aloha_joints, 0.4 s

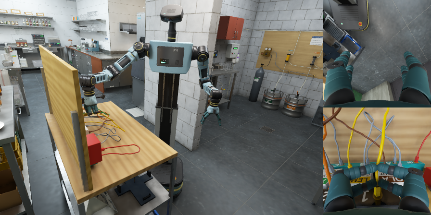R joints 36 40 -17 66 43 -97 -44, 519 -443 1055, -1 0 -100, 77 64 0, 0, tips 19 -6 108, 19 7 109, -19 9 109, -19 -8 108. L joints -29 14 14 122 19 -95 -94, 271 340 952, 0 0 -100, 0 100 0, 112, tips 19 66 131, 19 -66 131, -19 -66 131, -19 66 131. Torso joints 929. Base. Camera 1453 27 1540, -92 -5 -39, -7 100 5
[-0.502, 0.249, 0.236, 2.123, 0.327, -1.663, -1.636, 1.00, 0.019, 0.066, 0.131, 0.019, -0.066, 0.131, -0.019, -0.066, 0.131, -0.019, 0.066, 0.131, 0.632, 0.703, -0.301, 1.145, 0.750, -1.698, -0.759, 0.00, 0.019, -0.006, 0.108, 0.019, 0.007, 0.109, -0.019, 0.009, 0.109, -0.019, -0.008, 0.108, 0.929, 0.000, 0.000, 0.000]

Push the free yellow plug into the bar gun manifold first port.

[-0.496, 0.249, 0.229, 2.121, 0.322, -1.667, -1.631, 1.00, 0.019, 0.066, 0.131, 0.019, -0.066, 0.131, -0.019, -0.066, 0.131, -0.019, 0.066, 0.131, 0.711, 0.683, -0.324, 1.015, 0.730, -1.666, -0.821, 0.00, 0.019, 0.008, 0.095, 0.019, -0.014, 0.087, -0.019, -0.012, 0.087, -0.019, 0.012, 0.087, 0.929, 0.000, 0.000, 0.000]
